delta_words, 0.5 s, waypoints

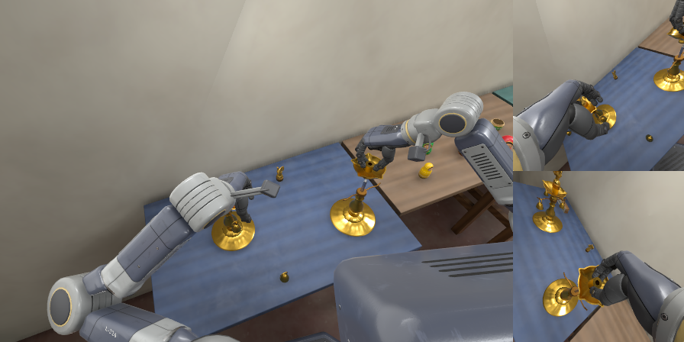R 258 572 477, 0 100 0, -79 -1 62, 15, tips 15 31 124, 23 62 125, 6 62 125, -10 43 56, -22 42 51. L -63 538 340, 18 98 1, 4 0 -100, 44, tips 15 -17 124, 23 -76 125, 7 -77 125, -10 -40 66, -21 -39 60. Base. Camera 842, -6 77 64, 100 8 0

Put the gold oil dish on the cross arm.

R right 2 near 6 tipaway 0 close 15t502522492i498489496m500489495r500499500l501500500 L right 0t500500500i500500500r500500500l500500500 B500500500
